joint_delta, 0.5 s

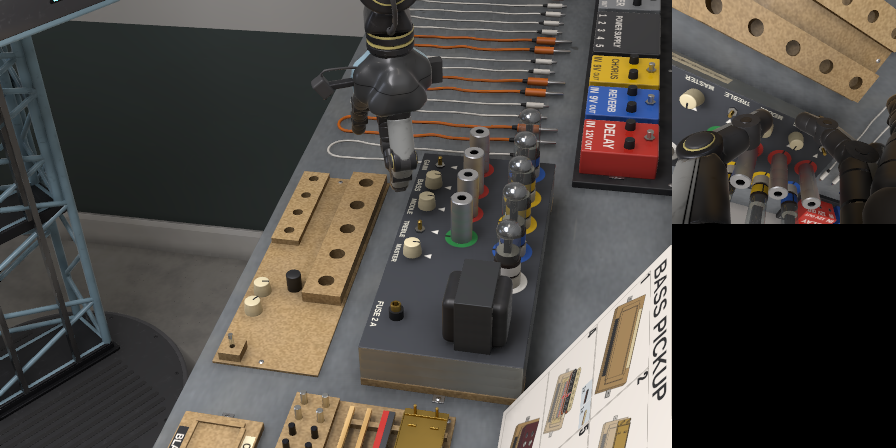R joints -10 48 23 98 -28 39 -98, 680 312 108, 0 0 -100, -83 55 0, 24, tips 0 -25 175, 30 111 167, 0 23 177, -30 111 168. Torso joints 666. Camera 1508 -495 867, -62 52 -59, 68 73 -7

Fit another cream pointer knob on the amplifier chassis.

R626475527610434440326503t500498500i500513490m500501500r500514490
